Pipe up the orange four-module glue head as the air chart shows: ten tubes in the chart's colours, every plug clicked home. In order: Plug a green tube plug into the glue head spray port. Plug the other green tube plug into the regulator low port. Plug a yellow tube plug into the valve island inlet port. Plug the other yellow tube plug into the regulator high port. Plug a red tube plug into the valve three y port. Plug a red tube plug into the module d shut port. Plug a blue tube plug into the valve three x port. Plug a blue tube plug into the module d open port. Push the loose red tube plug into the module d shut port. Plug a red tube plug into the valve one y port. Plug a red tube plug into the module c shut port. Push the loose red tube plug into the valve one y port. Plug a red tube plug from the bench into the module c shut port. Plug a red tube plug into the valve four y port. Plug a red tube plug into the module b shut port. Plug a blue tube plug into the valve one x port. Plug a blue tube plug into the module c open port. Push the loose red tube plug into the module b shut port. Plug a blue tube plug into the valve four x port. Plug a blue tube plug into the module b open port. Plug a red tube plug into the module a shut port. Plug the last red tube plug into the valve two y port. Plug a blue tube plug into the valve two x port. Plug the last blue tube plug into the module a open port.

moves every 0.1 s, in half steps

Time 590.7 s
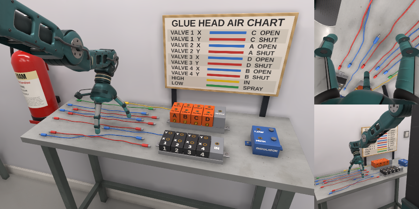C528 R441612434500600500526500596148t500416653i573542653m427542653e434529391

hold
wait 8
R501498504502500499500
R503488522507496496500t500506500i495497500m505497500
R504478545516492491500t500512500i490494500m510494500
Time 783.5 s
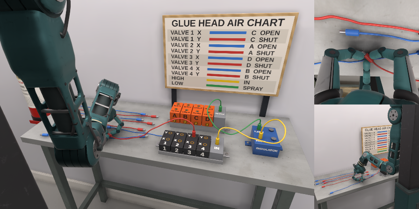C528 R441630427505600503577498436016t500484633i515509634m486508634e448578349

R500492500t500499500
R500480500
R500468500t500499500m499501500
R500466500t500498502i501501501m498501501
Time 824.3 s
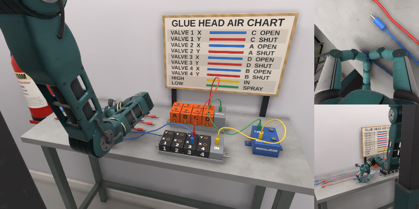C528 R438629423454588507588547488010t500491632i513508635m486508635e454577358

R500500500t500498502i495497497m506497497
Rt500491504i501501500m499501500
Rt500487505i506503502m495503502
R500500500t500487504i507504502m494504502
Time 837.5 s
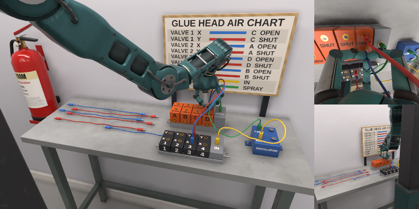C528 R543605435516599495569485429007t500489636i510506636m489506636e496551383

R502516499t500511492i485492488m515491488
R501520497t500512491i484491487m516491487
R501524497i483490486m517490486
R501526497
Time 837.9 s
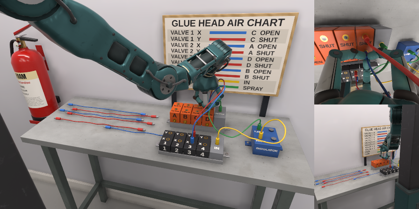C528 R543607435517598496569485429007t500489636i510506636m489506636e495551383

R502528499
R502526499
R502530499
hold
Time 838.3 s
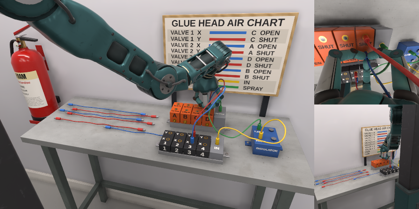C528 R543607435517598496568485429007t500489635i510506635m489506635e496551383

hold
R502516499t500514490i481489484m520489484
R500504500t500516489i479488482m521488482
R501502502t500510493i485491488m515491488
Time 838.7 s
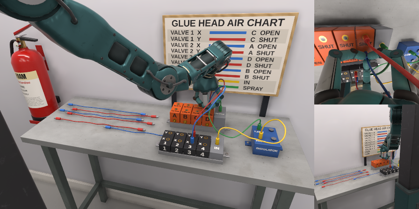C528 R543607435516599495569485429007t500489635i510506636m489506636e495551383

Rt500499498i498499496m503498496
Rt500491501i507504500m494504500
Rt500489502i509505501m492505501
Rt500490502i509505502m491505502
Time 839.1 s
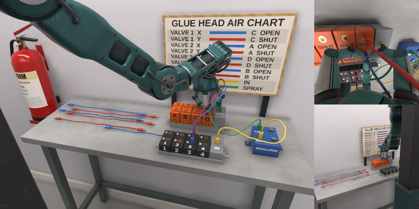C528 R543607435516599495569485429021t500480636i516509635m484509636e495551383

Rt500496501i508504502m495503502
Rm499501501
R499498498t500499500i506503501m499501500
R501490497t500493500i510506500m494503500
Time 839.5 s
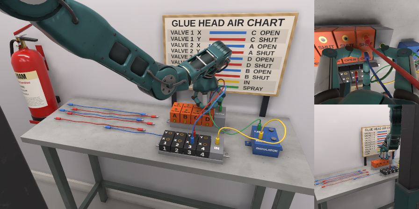C528 R543607435516599495569485429030t500477637i522513637m480511637e495551383

R502478499t500488502i515509503m489506503
R503462501t500486508i521512511m485508511
R500448500t500487511i520511512m488507511
R500438500i514508510
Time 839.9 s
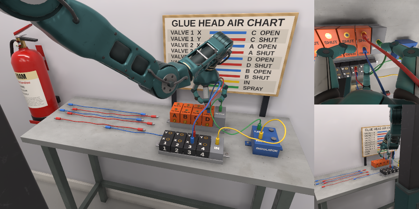C528 R543598435517598495569485429069t500461646i543525647m465520647e496551383

R500432500502502499500i507504506
R500430500507502495500t500497503i500500504
R496428502511504489500t500499500i497498502
R479436513i496498500
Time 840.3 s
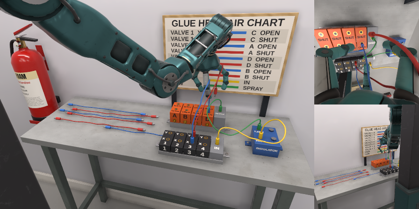C528 R543585436521598499566485427073t500458649i545526652m464521648e496550383

R450468525503500497500t500501499i492495497
R433488541i491495497
R424500551500500500500i492496496
R422506552
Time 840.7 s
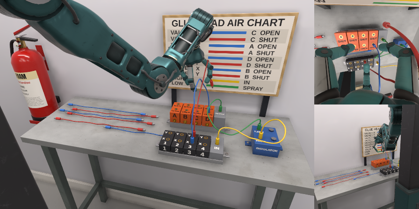C528 R529582445522598500566485427066t500458648i535520649m464521648e490553387

R423510545
R429504523504502500500
R432496504511502500500
R419496493513502501500i501500500
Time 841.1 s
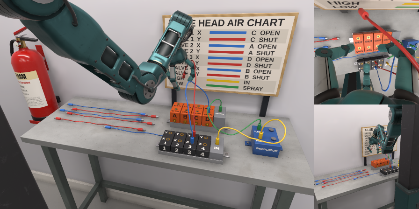C528 R514583449522597504566488425065t500458648i534520648m464521648e481557388

R400500490513502501500t500502497i498499496m502499496
R390502490510502504500t500507493i494496489m507496489
R388504491509500505500t500512489i491495490m510494489
R388510493508498508500t500511491i491495493m510494492
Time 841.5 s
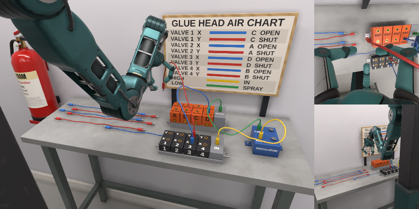C528 R491583447520597512565496424047t500468640i527516638m472516638e469566381

R390514492506496508500i497498497m503498497
R392518491504496509500t500503498i497498499m503498499
R394522490501496508500t500501501
R395530492501496508500t500497504i492495496m508495496
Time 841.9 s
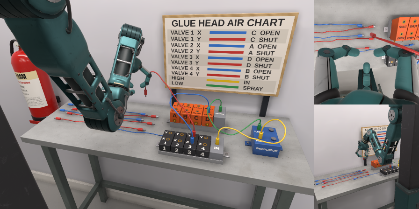C528 R468587445514598515567501426038t500472637i523513636m476514636e458571375

R396536494499496509500t500493503i499500500m501499500
R402546493498498510500t500502498
R408558493498498510500
R419572493496498510500
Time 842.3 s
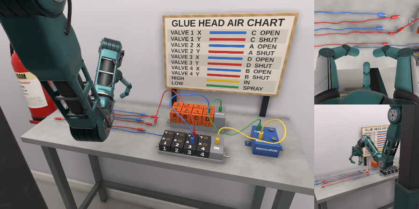C528 R448598444508599513569504427036t500473637i522513636m478513636e451574368

R432584494496498510500
R449594497493500509500
R464600498490502508500
R480584500492502506500
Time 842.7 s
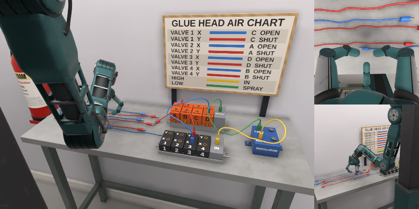C528 R438615443502600508568504427036t500474636i523513636m477513636e448576362

R493560499494500502500
R500530500
hold
R500500500
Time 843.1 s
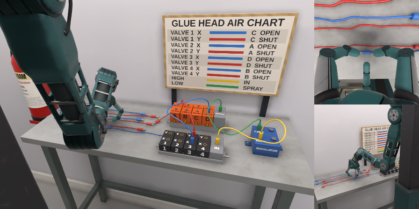C528 R437623443501600505568503427036t500474636i523513636m477513636e448576362

hold
R500502500t500503500i498499500m502499500
R500516500t500505500i496498500m504498500
R500532500498502501500
R500534500t500504500i496498500m504498500
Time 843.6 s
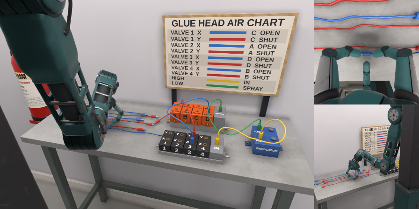C528 R437626443501600505568503426029t500478636i520511636m480512636e448576362

R501526502t500501499i497498498m503498498
R500516500t500500501i499499500m501499500
R500510500t500500499i497498499m503498499
Rt500504498i493496497m507496497
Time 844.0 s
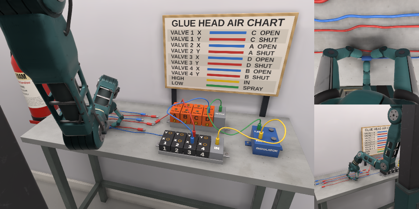C528 R437630443501600504567503426024t500479636i517510636m483510636e448576361

Rt500501500i499499500m501499500
Rt500504499i496498498m504498498
Rt500506497i493496496m507496496
Rt500508496i490494494m510494494
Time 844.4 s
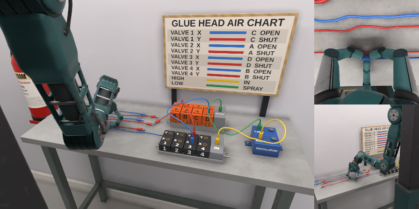C528 R437630443501600504567503426016t500483635i514508634m486508634e448576362

Rt500508496
Ri491495494m510494494
Rt500505498i491495494
hold
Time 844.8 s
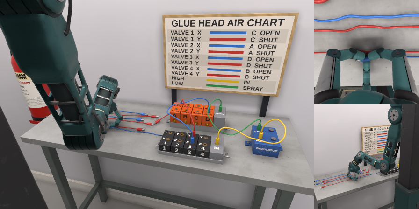C528 R437630443501600504567503426012t500487633i512507634m486508635e448576362

hold
R499494498502500499500t500505498i491495495m512493493
R497486497
R479474496502498499500t500506497i492495495
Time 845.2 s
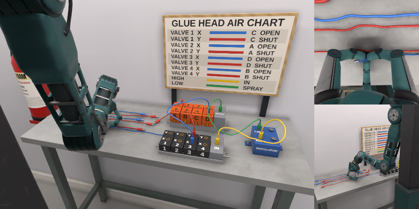C528 R437629443501600505567503426009t500487634i509505633m487508636e448576361

R456464494500494500500t500507496i492495495m513493492
R429456491500490500500
R406454487500488500500
R392464485500488500500t500507496m514492491
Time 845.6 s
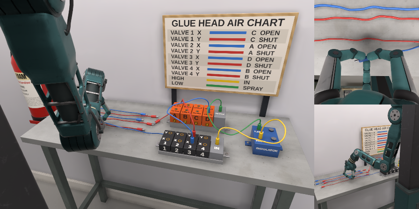C528 R424621441501600506572503430008t500488635i508505634m486508636e445576361

R387478484498488501500
R386496482498488501500
R386512482500488500500t500508495i491495493
R391530483500488500500
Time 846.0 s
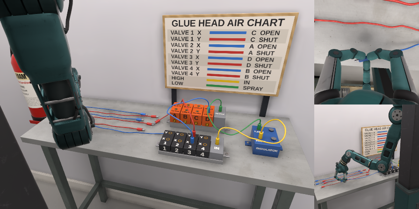C528 R400619438502600505577502437008t500488635i508505634m486508637e439575364

R399540486501486502500
R422542489501488502500
R448536494
R475526497
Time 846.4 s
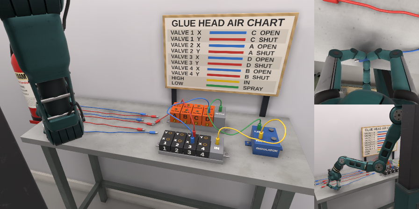C528 R383627435501600505582502443008t500489636i508505634m486508637e433573366

R493516499501498502500m515491490
R502508499t500504497i495497496m511494493
R502504499t500497499i503502500m503499497
Rt500492501i509505502m497502499
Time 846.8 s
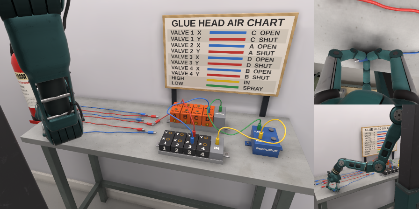C528 R382630435501600506582503443008t500488636i509505634m486508637e432573366

Rt500491501i510506502m496503499
Rt500492501i509505502m495503500
Rt500497500i504502501m497502501
Ri501500500
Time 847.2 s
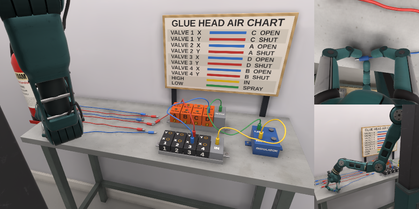C528 R382630435501600506582503443026t500479636i519511637m482510636e432573366

R500498500t500501500
R500490500
R500480500m501500500
R500470500
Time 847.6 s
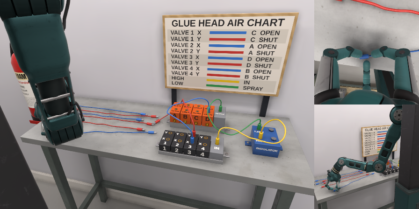C528 R382627435501600506582503443025t500479636i518511636m482510637e432573366

R500466500
R500474500
hold
hold
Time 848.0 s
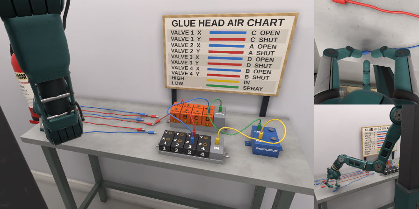C528 R382623435501600506582503443025t500479636i518511636m482510637e432573367

hold
R505476502
R516450502
R542428506500498500500
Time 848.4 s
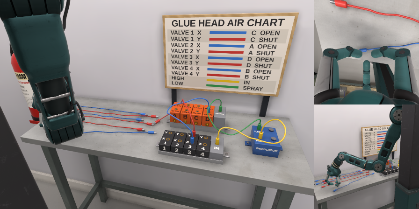C528 R384616435500600506583503444024t500479636i518510636m482510637e432573367

R567424509
R588432513497496499500
R601446514497496499500
R608460515
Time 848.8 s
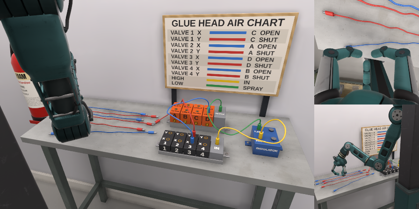C528 R403603438500600506584503446024t500479636i518510636m482510637e437574369

R612470514499498498500t500497500i502501500m497502500
R615478515499498498500t500494500i505503500m495503500
R615482515499496498500
R615488517i503502500
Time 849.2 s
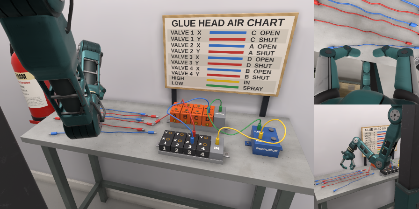C528 R426598441500600506585503448034t500474637i522513636m478513637e445574370

R615494517497498499500
R615500517497498499500
R615506515
R615510515499498498500
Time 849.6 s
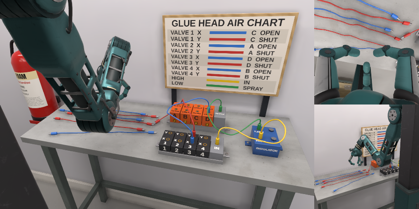C528 R450599444500600505586502449036t500473636i523513636m478513637e453572374

R613516516499498498500
R613522516499498498500
R612530514499496498500
R608538514
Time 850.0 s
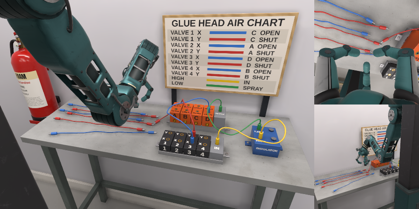C528 R474604447500600504587502451036t500473636i523513636m478513637e463569378

R603548513501498497500
R592564512501498497500
R576576510499496498500
R548572506
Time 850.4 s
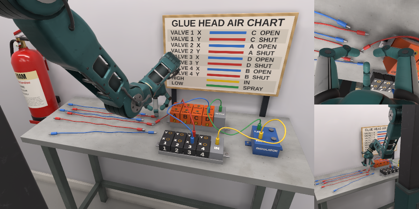C528 R492618450501600504588501453036t500473636i523513636m477513637e472565382

R523556503
R504530500
hold
R499500498502500499500
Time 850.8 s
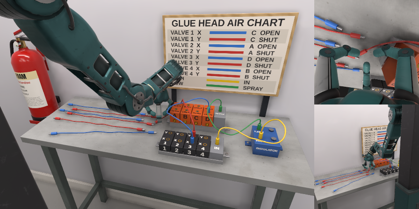C528 R493623450501600504588501453036t500473636i523513636m477513637e473564383

R502500499
hold
hold
R500490500e500490500
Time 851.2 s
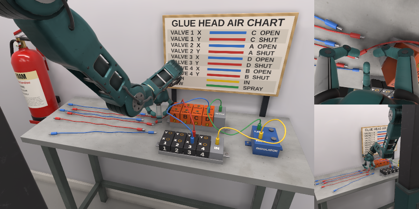C528 R493623450502600505588501453036t500473636i522513636m477513637e473564383

R500474500e500474500
R500456500e501460502
R500450500e500456500
R500454500e500456500
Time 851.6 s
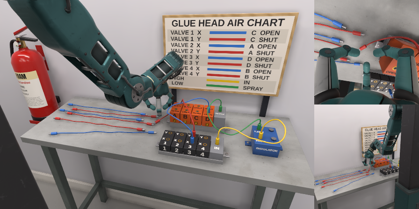C528 R493614450501600505588501453036t500473636i523513636m477513637e473557383

R500464500e500458500
R500482500e500472500
hold
hold
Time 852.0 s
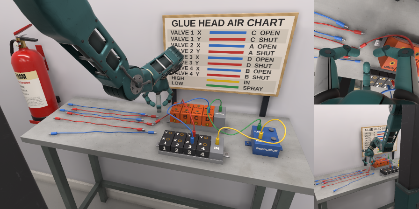C528 R493611450501600505588501453036t500473636i523513636m477513637e473551383

hold
hold
R497492499507490491500
R497486499515476479500
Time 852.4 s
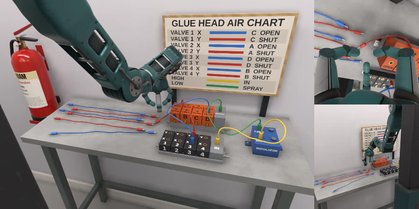C528 R493610450506600508590498457036t500473636i523513636m477513637e472552382

R495484498517458469500
R494486496517444463500
R495490498515436459500
R495494498509432459500
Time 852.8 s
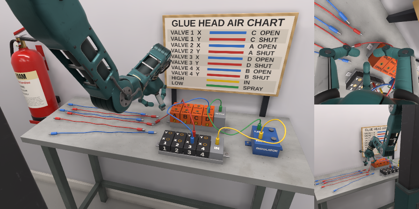C528 R493607450525593526597476494036t500473636i523513636m477513637e466557376

R496496500503432462500
R496500500500430463500
R496504500498428464500
R495508498494428466500
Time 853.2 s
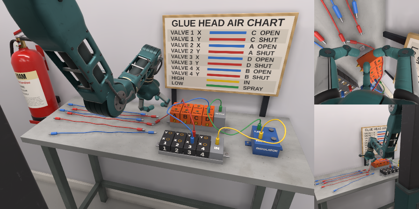C528 R492607450531586541578452541036t500473636i523513636m477513637e462559374

R495510498491428467500
R496512500487428469500
R496516502483428470500
R496518502482428473500
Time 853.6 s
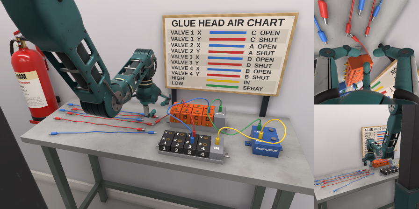C528 R491610450526584548535445576036t500473636i523513636m477513637e460559374

R496520502479428476500
R498522501475428478500
R499526503472428479500
R496528502469428483500
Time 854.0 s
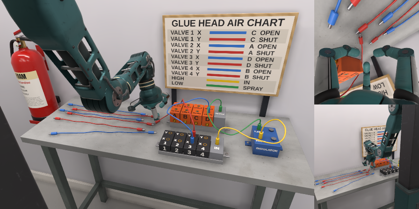C528 R491615450515589544483459590036t500473636i523513636m477513637e459558377

R497530503462432488500
R499530503459438491500
R500526504464458496500
R499520503474478500500
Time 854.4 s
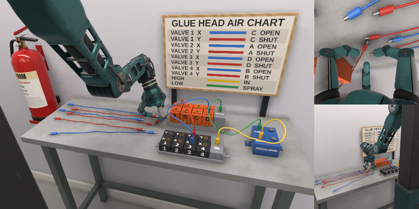C528 R490621450506597523448484584036t500473636i523513636m477513637e460552387

R501510502487494501500
hold
R499498498
hold
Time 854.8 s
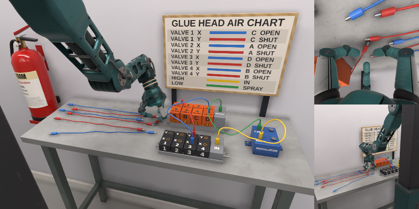C528 R490622450506598520447486584036t500473636i523513636m477513637e461550391

hold
R502520504499486498500t500504500i498499500m503499500
R502536506498474494500t500506500i496498500m504497500
R502538504498478496500
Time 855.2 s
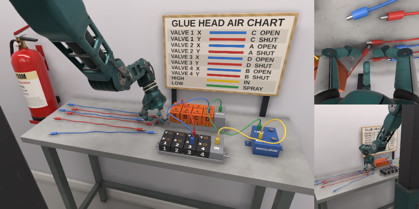C528 R490627451506598519438488577029t500478636i521512636m480512637e460549391

R499526503t500500499i499499499m501499499
R500516500t500502498i495497497m505497497
R499510498t500499500i499500500m501499500
Rt500503499i495497498m505497498
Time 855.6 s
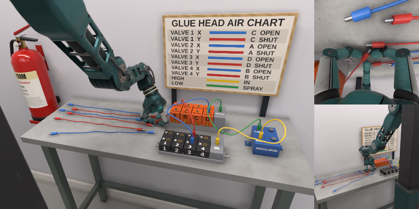C528 R490630451505598520437488576023t500479635i517510635m483510635e461548393

Rt500506497i492495496m508495495
Ri491495495m509495495
Rt500506497i492495495m508495495
Rt500506498
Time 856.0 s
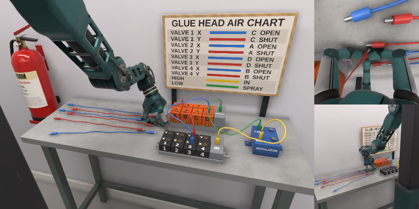C528 R490630451505598520437488576012t500482634i511506632m489506632e461548393

Rt500507497i493496496m507496496
Rt500508497
hold
hold
